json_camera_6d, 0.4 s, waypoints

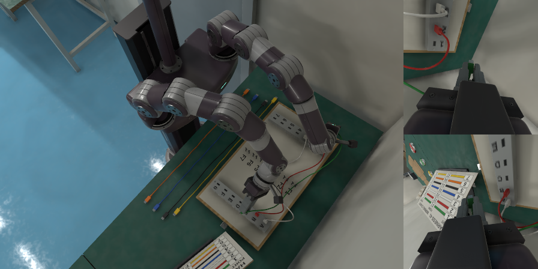R 158 267 1117, -38 80 46, 68 -10 73, 15. L 517 -12 1205, 54 -19 82, 25 -90 -37, 15. Base. Camera 1305, -10 -42 -90
{"right": {"position": [0.158, 0.267, 1.117], "rotation": [-0.629, -0.590, 0.505, 0.678, -0.099, 0.728], "gripper": 0.015}, "left": {"position": [0.517, -0.012, 1.205], "rotation": [-0.808, -0.401, 0.433, 0.248, -0.896, -0.368], "gripper": 0.015}, "base": [0.000, 0.000, 0.000]}

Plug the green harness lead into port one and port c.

{"right": {"position": [0.169, 0.273, 1.150], "rotation": [0.161, -0.493, 0.855, 0.930, 0.366, 0.035], "gripper": 0.000}, "left": {"position": [0.514, 0.010, 1.233], "rotation": [-0.734, 0.462, 0.497, -0.457, -0.878, 0.141], "gripper": 0.000}, "base": [0.000, 0.000, 0.000]}
